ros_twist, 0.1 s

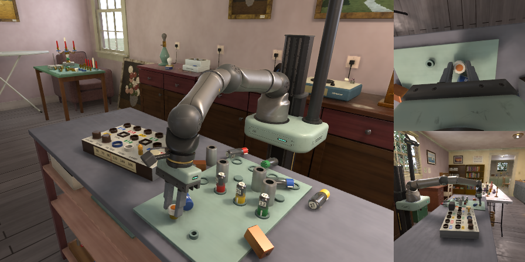R 783 154 42, 17 0 -99, 0 -100 0, 30. Base. Camera 1118 555 460, -67 -65 -37, -70 71 2

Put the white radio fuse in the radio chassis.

twist: {linear: {x: -0.027, y: -0.115, z: 0.126}, angular: {x: -0.03, y: 0.06, z: 0.55}}
gripper: {position: 0.029}
cmd_vel: {linear: {x: 0.000, y: 0.000}, angular: {z: 0.00}}
